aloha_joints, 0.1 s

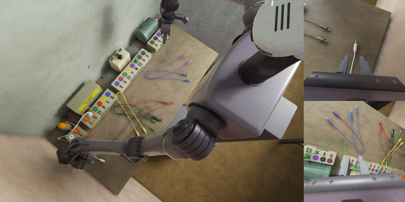R joints 94 54 -108 106 -71 13 115, 425 -203 1091, -14 21 -97, -43 87 25, 24. L joints 20 23 23 48 36 -99 -54, 362 550 893, -37 -10 -93, -25 97 0, 30. Torso joints 928. Base. Camera 173 328 1939, 11 -23 -97, -80 -59 5
[0.353, 0.400, 0.403, 0.833, 0.620, -1.727, -0.940, 0.27, 1.648, 0.939, -1.880, 1.843, -1.243, 0.221, 2.010, 0.21, 0.928, 0.000, 0.000, 0.000]

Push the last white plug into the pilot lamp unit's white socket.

[0.347, 0.397, 0.408, 0.837, 0.621, -1.723, -0.943, 0.27, 1.648, 0.939, -1.880, 1.843, -1.243, 0.221, 2.010, 0.21, 0.928, 0.000, 0.000, 0.000]
